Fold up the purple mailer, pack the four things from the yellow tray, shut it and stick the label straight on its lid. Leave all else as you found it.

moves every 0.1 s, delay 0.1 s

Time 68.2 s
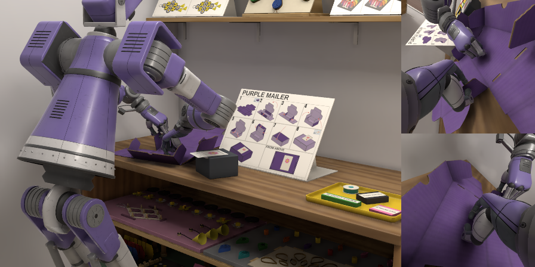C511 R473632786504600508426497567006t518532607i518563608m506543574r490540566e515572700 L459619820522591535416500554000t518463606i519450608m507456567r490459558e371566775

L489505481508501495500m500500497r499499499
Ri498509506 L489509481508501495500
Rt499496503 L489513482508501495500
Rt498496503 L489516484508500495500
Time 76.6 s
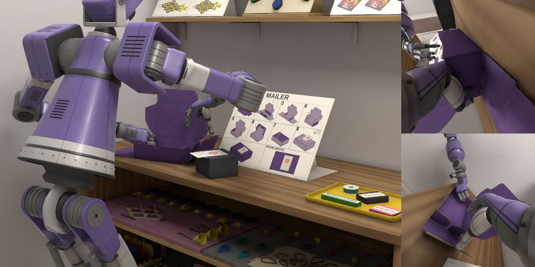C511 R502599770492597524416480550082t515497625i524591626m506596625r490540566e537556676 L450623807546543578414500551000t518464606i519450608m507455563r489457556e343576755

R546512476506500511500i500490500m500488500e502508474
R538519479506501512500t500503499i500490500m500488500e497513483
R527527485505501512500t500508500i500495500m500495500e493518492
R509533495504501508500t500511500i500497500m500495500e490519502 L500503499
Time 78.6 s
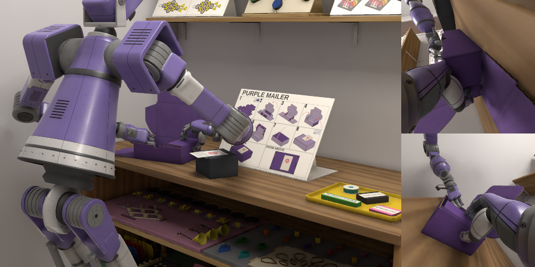C511 R489615777455577545435437543043t515518624i524576626m506575625r490540566e523578677 L450623807545543578414500550000t518464606i519450607m507455563r489457556e343576754

hold
R500502501500500499500t500505500i499496500m500498500
R499503502497499494500t501508499i499495500m500497499r500500499
R499503503495499490500r500500498e509485506
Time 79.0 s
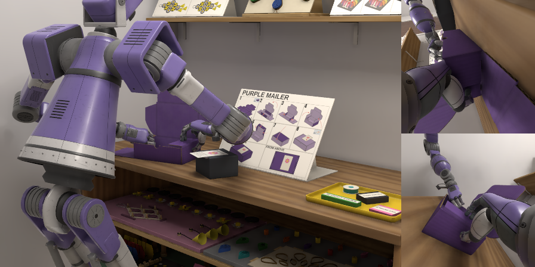C511 R489616777456578544435438543042t515518624i524576625m506575625r490540566e523578677 L450623807546543578414500550000t518464606i519450607m507455563r489457556e343576754

R499504503494499487500m500497499
R499504502493499487500i500496500m500497500r500500498
R498504501493499486500i500496499m500497500
R499504501493498487500
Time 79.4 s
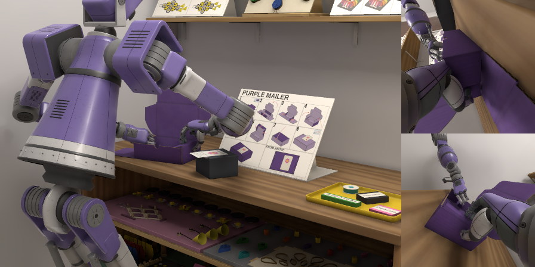C511 R489617777469587537425453547035t516523624i524573625m506572624r490540564e527572679 L450623807545543578414500550000t518464606i519450608m507455563r489457556e343576754

R499504501493498487500t499504500i500496500m500498500
R499504501493499487500i500497500
R500503501494499488500t499503500i500497500m500498500
R500503501495499489500t500504500i500497500m500498500
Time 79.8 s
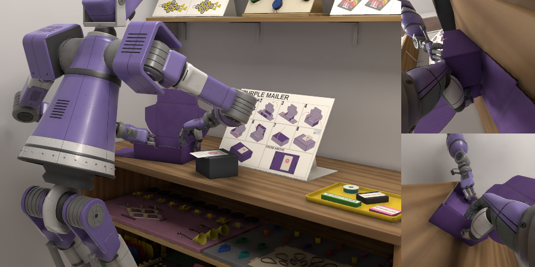C511 R490619777486595527417473549029t515526624i524570625m506570624r490540563e530565684 L450623807545543578414500550000t518464606i519450607m507455563r489457556e343576754

R500502500497499493500i500497500m500498500
R500501500i500497500m500498500
Rt500503500i500496500m500497500
Rt500504499
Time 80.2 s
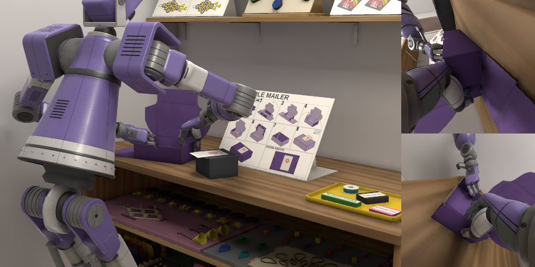C511 R490619777495597523414484549025t515528624i524568625m506568624r490540563e530561687 L450623807545543578414500550000t518464606i519450607m507455563r489457556e343576754

Rt500505499i500496499m500497500
Rt500507498i500496499m500497499r500501499
Rt500508498i499495499m500497499
Rt500509498m500497499
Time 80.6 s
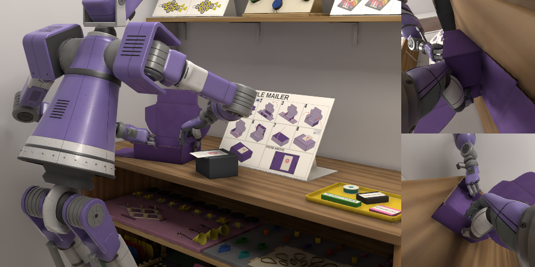C511 R490619777495597523414484549021t515529624i524565625m506565624r490541563e530562687 L450623807545543578414500550000t518464606i519450607m507455563r489457556e343576754

Rt500509498i499495499m500497499r500500499
R500502501497500499500t501511497i500494498m500497499
R500504501494499496500t501512497m500496499r500500499
R500505501492498496500t501512497i499494499m500496499r500500499
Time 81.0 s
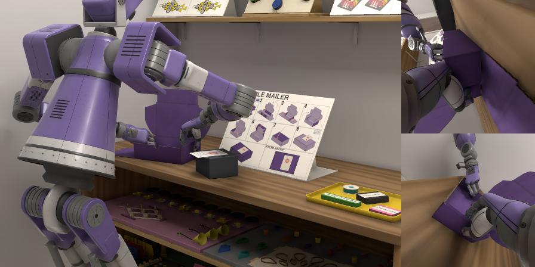C511 R490620777496598522414485549017t514531623i523563625m506563624r490541561e530561687 L450623807545543578414500550000t518464606i519450607m507455563r489457556e343576754

R501507501492499498500t501512497i499494499m500496499r500500499
R502509501492499501500t501513496i499493498m500495498r500500499e495498512
R503511500493499504500t501514496i499492498m500494499e494501510
R503512500494499505500t501515496m500494499r500501499
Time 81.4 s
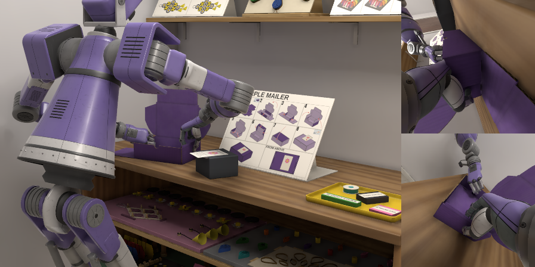C511 R491620777498599511413492549014t515533623i523562625m506562623r490541560e528559693 L450623807545543578414500550000t518464606i519450608m507455563r489457556e344576755

R502511499496500505500t502516495i499492498m499494499
R502511499497500503500t502516495i499492497m499493498r500500499
Rt502517494i499491497r500500499
hold
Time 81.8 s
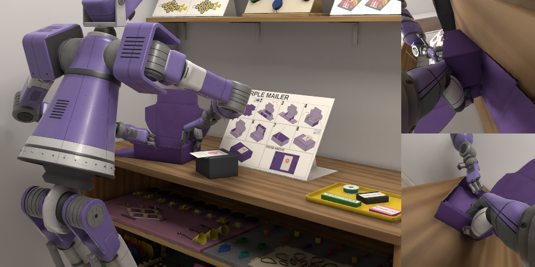C511 R491621777491599506413489549011t514535623i523561624m506561623r490542559e527560695 L450623807545543578414500550000t518464607i519450608m507455563r489457556e344576755

Rt502518493i498491497m500492497r500500499
hold
Rt503519493i498490497m500491497r500501499
Rt503520492i499489496r500501499
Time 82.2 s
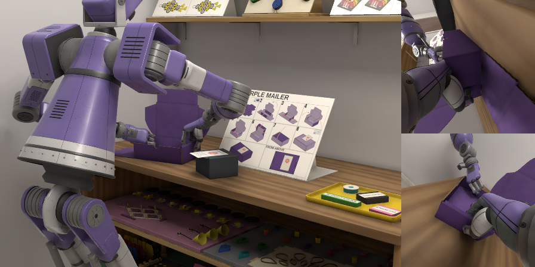C511 R491622777491599506413489549010t514536622i523560624m506560623r490542558e527560695 L450623807545543578414500550000t518464607i519450608m507455563r489457556e344576755

hold
R500511499
R500514499t502518494i498490497r500500499
R499517500498500498500t503518493i498492497m499493497
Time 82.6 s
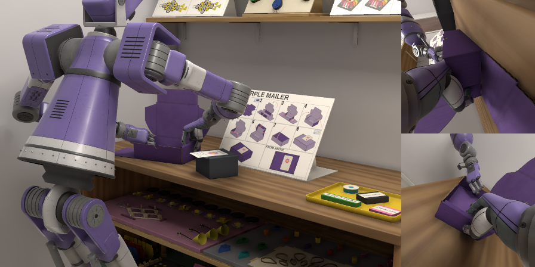C511 R491622777491599506413489549009t515536622i524560624m506560623r490543557e527560695 L450623807545543578414500550000t518464607i519450608m507455563r489457556e344576755

R498519500497499496500t503516494m499494498
R498519500495499493500i499495498
R498520500494499492500t502515495m500496499
R498520500493500492500r500500501
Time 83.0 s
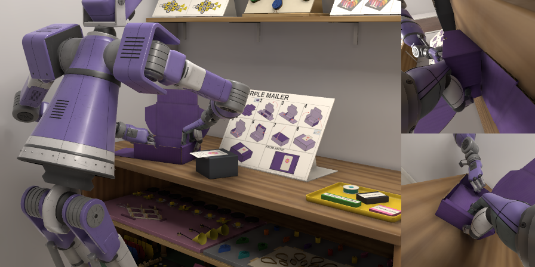C511 R491623777496600504413495548006t515536622i523557623m506557622r490543554e526559697 L450623807545543578414500550000t518464607i519450608m507455563r489457556e344576755

R498519499493500493500m500499500
R498518499494500495500
hold
R499515498497500500500i500499500
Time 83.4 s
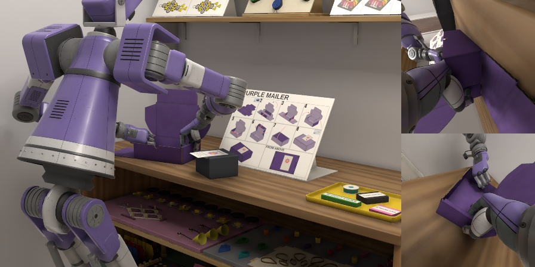C511 R491625778508600498413508548005t516535623i522555622m506556622r490543553e524557700 L450623807545543578414500550000t518464607i519450608m507455563r489457556e344576755

Rt501516495
hold
hold
R498516498496501500500t502519493i500497499m500498499
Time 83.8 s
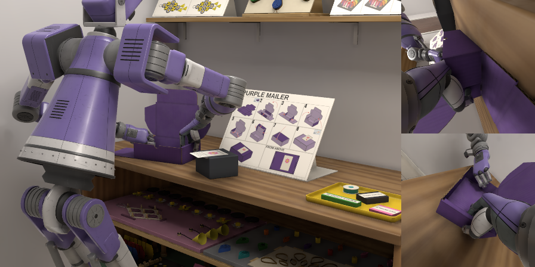C511 R491625778509600498412509548006t516534623i522555623m506555622r490543553e524557701 L450623806545543578414500550000t518464607i519450608m507455563r489457556e344576755

R497517499496501498500t503525490i499494498m500495498
Rt503526489
R498516499497500501500i499495498m500496498
hold
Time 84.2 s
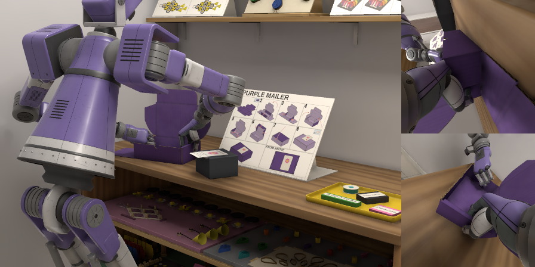C511 R491625778512599496413513548004t516534623i522553622m506554621r490543552e523556702 L450623806545543578414500550000t518464607i519450608m507455563r489457556e344576755

Rt503527488
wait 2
Rt502521491i500498499m500499499
Rt501518494i500501500m500501501
Rt501515495m500502501
Rt501513496i500502501m500503501
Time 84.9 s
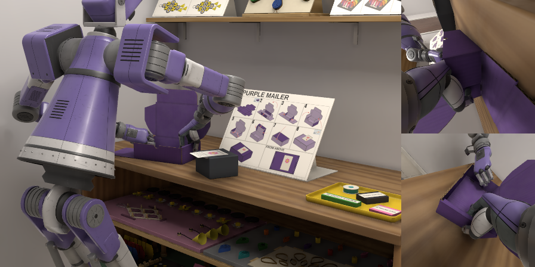C511 R491626778512599496413513548006t516533623i522554622m506554621r490543552e523556702 L450623806545543578414500550000t518464607i519450608m507455563r489457556e344576755

Rt501512496i500502501m500503501
Rt501512497i500503501
Rt501511497m500502501
hold
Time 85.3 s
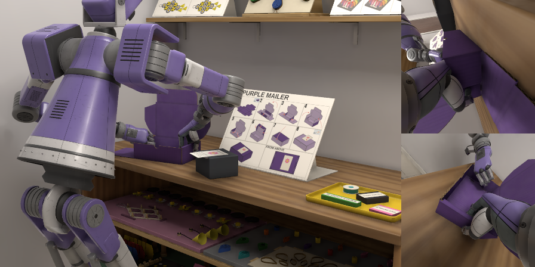C511 R490626778512599496413513548011t516531624i522557623m506557622r490543552e523556703 L450623806545543578414500550000t518464607i519450608m507455563r489457556e343576755

R500513497t501511497
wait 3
Rt500511497i501501500
Rt501519494i500497499m500497499r500500505
Rt503529488i499492497m499492496
Rt503530488i499492497r500500504
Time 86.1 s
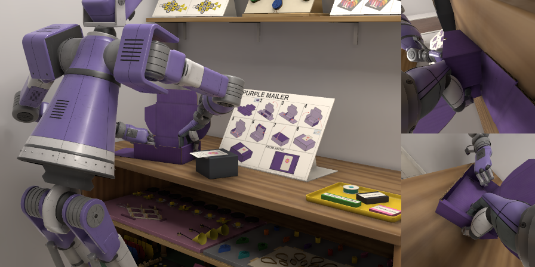C511 R490626778512599496413513548010t516531624i523556623m506557622r490543552e523556703 L450623806545543578414500550000t518464607i519450608m507455563r489457556e343576755

Rt503531488i499493498m500494498
Rt503530487
Rt503530487
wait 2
Rt502525490i500498499m500499500r499501503
Rt502521493i500500499m500501501
Rt501519494i500501501m500502501
Rt501517495i500502501m500503501
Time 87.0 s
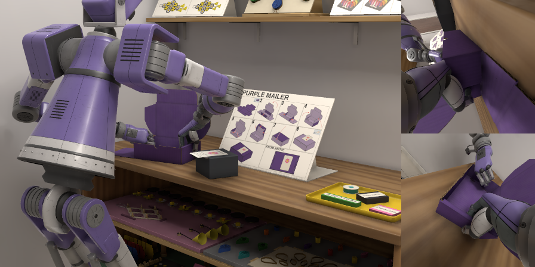C511 R491626778513599496413513547005t516532624i522552622m506553621r490543553e523556703 L450623806545543578414500550000t518464607i519450608m507455563r489457556e344576755

Rt501515495i500502501m500503501
Rt501514496
Ri500502501m500502501
Rt501513496
hold
Rt501513496 Lt501484490i504516487
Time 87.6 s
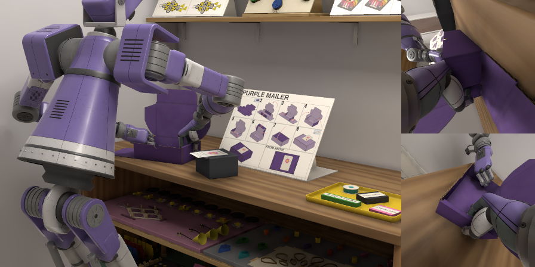C511 R490626778513599496413513547010t515531624i522556624m506557623r490543552e523556703 L450623806545543578414500550000t518464607i519450608m507455563r489457556e343576755

hold
Rt501512497
Rt501514496r500500504
Rt502523492i500495498m500495498
Rt503531487i499491496m499492496
hold
Rt504533486i499494497m500494497
Rm500495498
hold
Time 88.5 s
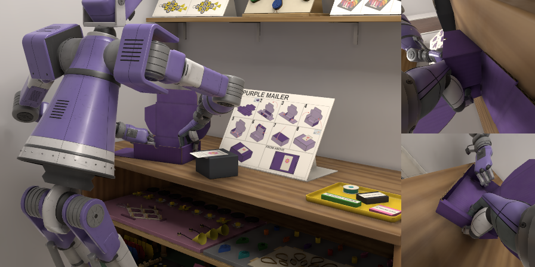C511 R490626778513599496413514547004t515532624i522551622m506551621r490543552e523556703 L450623806545543578414500550000t518464607i519450608m507455563r489457556e344576755

hold
R500507497
R501502496 L501501498
R502501489i499493497 L503501491
R505502482499501503500t504531486m500494496r500500502 L506501483
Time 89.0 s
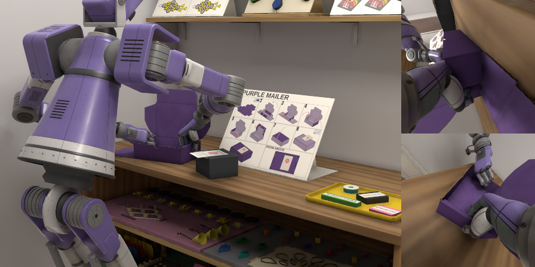C511 R491626777513599495413514547004t515534624i522553622m505553622r490543554e523556702 L450623806545544578414500550000t518464606i519450608m507455563r489457556e343577754

R507502478m500493496 L507501478
R508502478e513498481 L508501478
R508502478 L508502479
R507502479 L507502479
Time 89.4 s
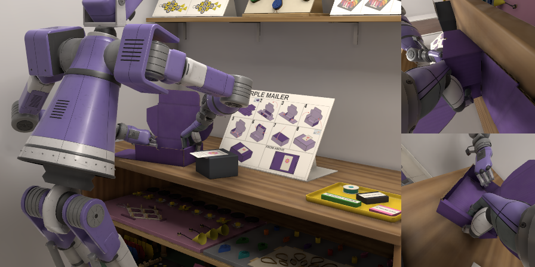C511 R493626769513599496413513547004t515534624i522553623m506553622r490543554e528556695 L453623798546544578414500551000t518464606i519450608m507455563r489457556e344583746

R507502479 L507501478
R507502479 L507501478
R507502480 L506501481
R506502483 L505501484
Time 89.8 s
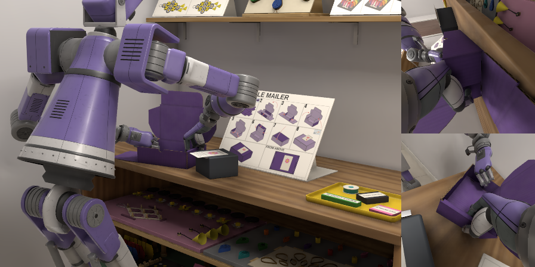C511 R496626760512599496413513547004t515534624i522553623m506553622r490543554e533555687 L456623789545543578414500551000t518464606i519450608m507455563r489457556e346590738

R504502489 L504501490
hold
hold
hold
R500505500 Lt500491496i502509494
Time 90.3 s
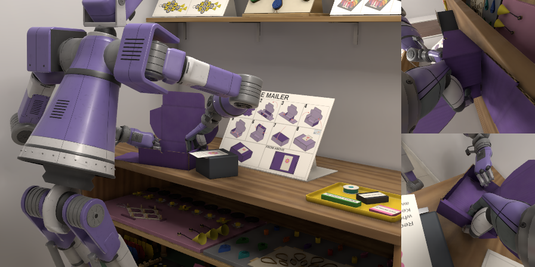C511 R498626757512599495413513547004t515534624i522553623m506553622r490543554e535554683 L457623786545544578414500551000t518464606i519450608m507455563r489457556e347592734

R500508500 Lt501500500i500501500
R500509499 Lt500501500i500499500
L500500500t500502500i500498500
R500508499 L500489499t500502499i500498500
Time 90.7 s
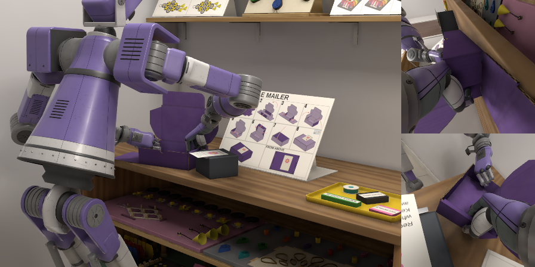C511 R498626757513599496413513547004t515533624i522552622m506552622r490543553e535554683 L457623785546543578414500551000t518465607i519449608m507455563r489457556e347592734

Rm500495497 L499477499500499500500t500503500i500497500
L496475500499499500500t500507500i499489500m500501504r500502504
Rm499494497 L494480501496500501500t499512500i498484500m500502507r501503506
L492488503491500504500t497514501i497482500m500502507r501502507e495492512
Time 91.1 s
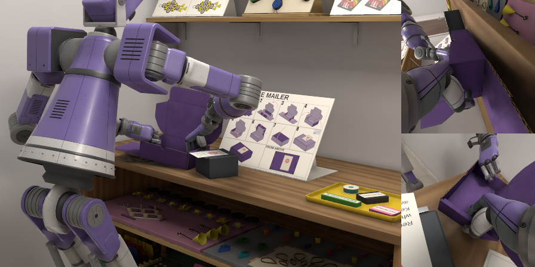C511 R498627757511599495413513547004t516534624i523554623m507554622r490544555e535555683 L455615785545544578413500550008t518471607i519441608m507456565r489458558e346592733

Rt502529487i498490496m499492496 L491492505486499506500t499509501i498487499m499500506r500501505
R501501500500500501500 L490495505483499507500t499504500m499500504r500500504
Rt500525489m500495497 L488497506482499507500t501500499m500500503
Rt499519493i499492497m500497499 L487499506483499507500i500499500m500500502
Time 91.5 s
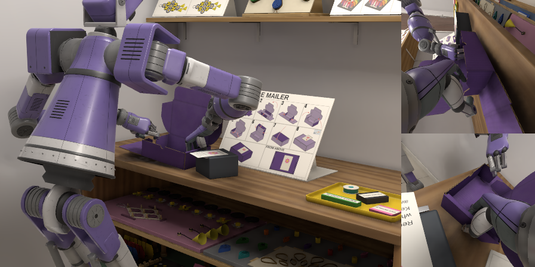C511 R497628757510599494413512547004t517535624i522555624m505553622r489544555e535556683 L451612786540563567413503549027t516482607i516425607m506457573r490460565e344587740

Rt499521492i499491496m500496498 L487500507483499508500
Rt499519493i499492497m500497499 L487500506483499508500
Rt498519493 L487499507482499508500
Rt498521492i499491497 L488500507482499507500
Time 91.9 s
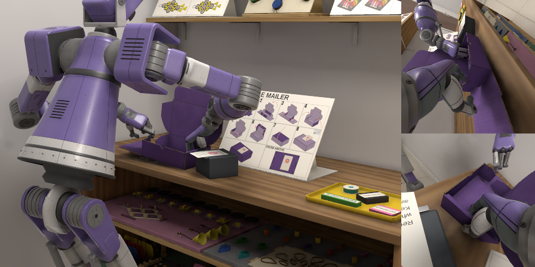C511 R498628757510599494413512547005t517535624i523555624m505553622r490544555e535556683 L445613788531581549412505546026t517482606i516424607m506457574r490460566e343581749

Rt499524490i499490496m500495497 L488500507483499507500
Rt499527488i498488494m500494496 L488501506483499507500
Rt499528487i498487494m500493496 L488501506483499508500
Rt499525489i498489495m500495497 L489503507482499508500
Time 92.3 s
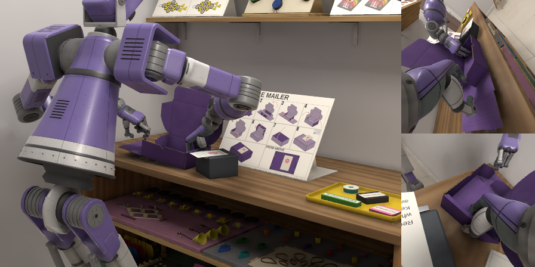C511 R498628757511599494413512547004t517535624i523555623m506553622r490544555e535556683 L440613790521594528410507544026t517482606i516424607m506457574r490460566e344577755

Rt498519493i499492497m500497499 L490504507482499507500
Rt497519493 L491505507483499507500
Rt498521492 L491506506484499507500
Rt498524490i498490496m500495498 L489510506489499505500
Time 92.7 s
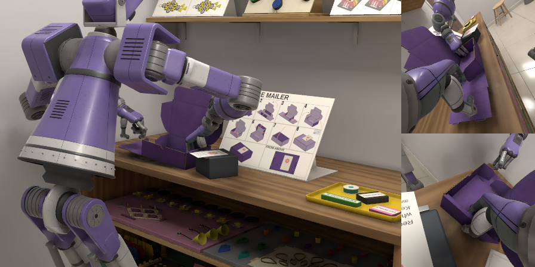C511 R498628757511599494413512547005t517534624i523555624m506553622r490544555e535556683 L435615792511599504409509540026t517482606i516424607m506457574r490460566e349575760

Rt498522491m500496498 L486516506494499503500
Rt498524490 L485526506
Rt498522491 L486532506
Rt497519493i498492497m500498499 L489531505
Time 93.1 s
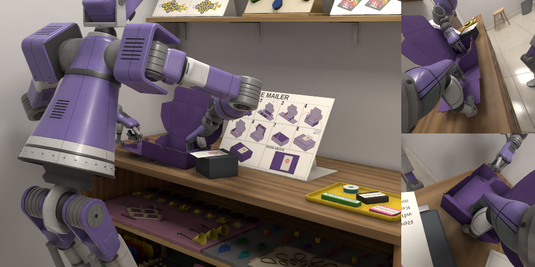C511 R498628757511599494413512547004t517535624i523555624m506553622r489544555e535556683 L429623794507600495408509539026t517482606i516424607m506457574r490460566e351576761

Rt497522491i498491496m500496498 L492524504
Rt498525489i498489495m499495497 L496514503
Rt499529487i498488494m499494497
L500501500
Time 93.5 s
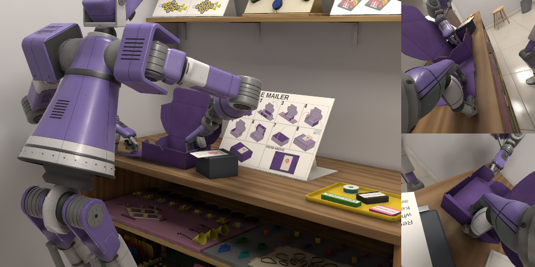C511 R498628757511599494413513547004t517534624i522555623m506552622r489544555e535556684 L427631796507600495408509539026t517482606i516424607m506457574r490460566e351578759

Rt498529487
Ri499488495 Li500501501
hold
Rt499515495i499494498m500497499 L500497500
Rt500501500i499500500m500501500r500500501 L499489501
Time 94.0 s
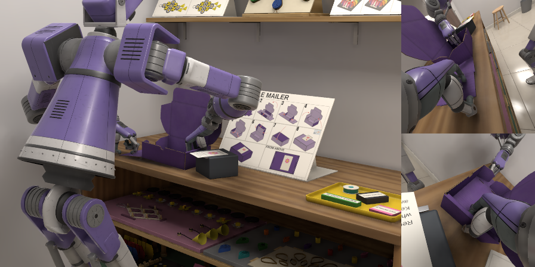C511 R498628757511599494413513547004t517534624i523554623m506552622r489544555e534555684 L427631796507600495408508539026t517482606i516425607m506457574r490460566e351578759

Rt500499500i499501500r500500501 L498484502
Rt500499500i500502500m500502500r500500501 L498483502
R500501500t500499499m500502500r500500499 L499488501i500499500
Rt500498499i500503499m500503500r500500499 L500494501
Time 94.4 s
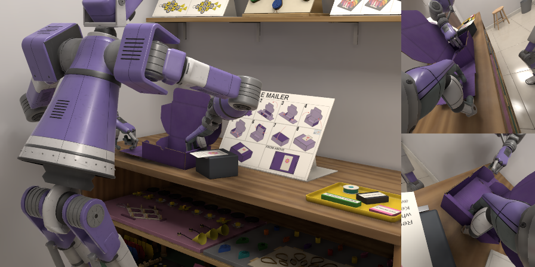C511 R498628757511599494413512547008t517532625i522556624m506553622r489544556e535556683 L426626796507600496408508539026t517482606i516425608m506457574r490460566e350576759

R500498500t498494500i500509501m500509502r500499502
R500494500t498494500i501509502m500511503r501498505
R500492500t498496500r501497509
R499491500t499499500i501503501m501505501r500499506
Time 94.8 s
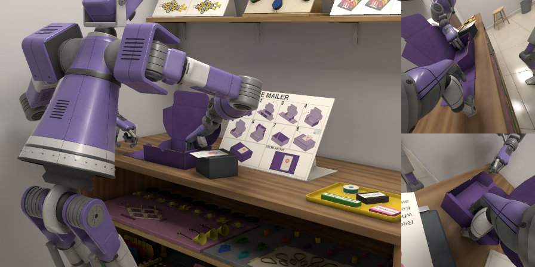C511 R498627757510599494413512547023t516526624i522564625m506562624r490543558e535555683 L426624796507600496408508539026t517482606i516424608m506457574r490460566e350576760

R499493500t499501500r500499504
Rr500499502
R500500500t500501500m500501501
hold
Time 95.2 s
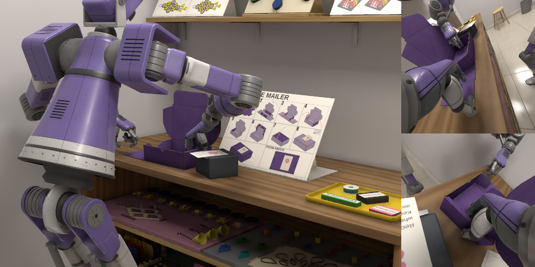C511 R497624757510599494413512547027t515525624i523567625m507567625r490540566e535554683 L426624796507600496408508539026t517482606i516424608m506457574r490460566e350576760

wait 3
L500500498
hold
L499499499
hold
